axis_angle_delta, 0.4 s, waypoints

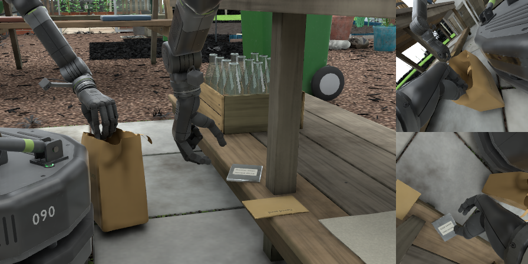R 370 -382 229, 51 -49 -70, -51 49 -71, 36, tips 15 21 125, 23 72 126, 6 73 125, -10 40 66, -21 39 60. L 379 -28 206, -12 -32 -94, 33 88 -34, 0, tips 13 -40 124, 21 -46 124, 4 -47 125, -12 -47 122, -27 -49 109. Camera -448 -853 550, 81 51 -28, 53 -85 -1

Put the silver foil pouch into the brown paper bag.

right position: 0.2 -1.0 -6.3; rotation: -0.69 -0.70 -0.18 4.7; gripper: 3.7; thumb: 0.0 0.0 0.0; index: 0.1 0.1 0.0; middle: 0.0 -0.1 0.0; ring: 0.0 0.0 -0.1; little: -0.1 0.0 0.0
left position: 0.0 0.0 0.0; thumb: 0.3 -1.4 -0.5; index: -0.1 0.6 -0.3; middle: 0.0 0.3 -0.2; ring: 0.0 -0.1 0.0; little: 0.0 0.0 0.0
